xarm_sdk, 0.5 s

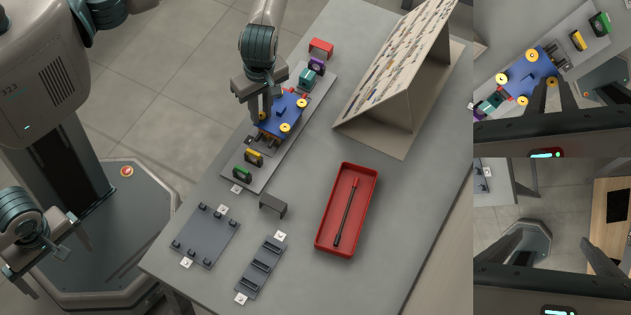R 436 -221 1024, 0 0 -100, 0 -100 0, 128. L 448 363 954, 0 0 -100, -26 -97 0, 24. Base. Camera 1054 -259 2198, -39 34 -86, 72 69 -5
right.set_servo_cartesian([436.5, -221.4, 1024.3, 179.9, 0.1, -0.1])
right.set_gripper_position(850)
left.set_servo_cartesian([447.8, 362.9, 954.0, 180.0, -0.2, -14.9])
left.set_gripper_position(158)
base.move(0.0, 0.0, 0.0)

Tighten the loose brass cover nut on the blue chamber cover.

right.set_servo_cartesian([436.4, -221.3, 1024.3, 180.0, 0.2, -0.1])
left.set_servo_cartesian([447.8, 363.6, 954.0, 180.3, 0.1, 46.4])
left.set_gripper_position(258)
base.move(-0.1, 0.1, 0.0)
